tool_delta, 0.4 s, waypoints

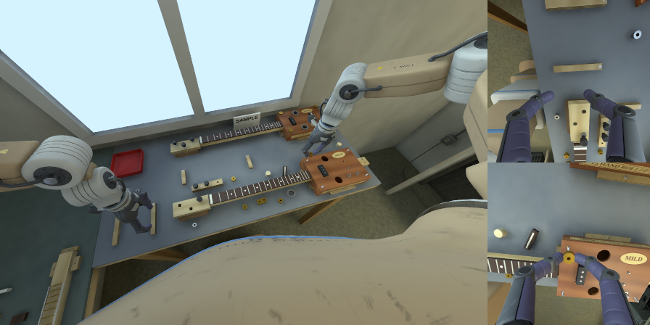R 278 544 392, 0 100 0, 94 0 34, 14, tips 0 -16 146, 0 15 147. L -312 545 139, 0 100 0, -25 0 97, 47, tips 0 32 146, 0 -32 146. Base. Head -14 57. Camera 647, 0 84 54, 100 0 0

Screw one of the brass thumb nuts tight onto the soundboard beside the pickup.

R498500519500500460486t500504499i500493498 L500500500500500500501t500500500i500499500 B500500500 E500500
